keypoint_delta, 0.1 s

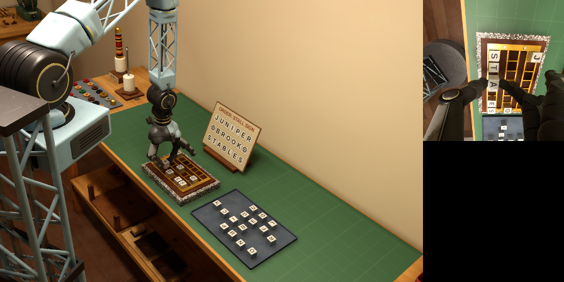R -124 996 1336, 3 100 3, 78 -4 63, 20, tips 0 -23 176, 30 110 168, 0 20 178, -30 111 168. Camera 1094, 3 56 83, 100 -5 0

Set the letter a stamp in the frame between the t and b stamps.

R500503499512499510489501492t500504499i500500500m500495498r500500500
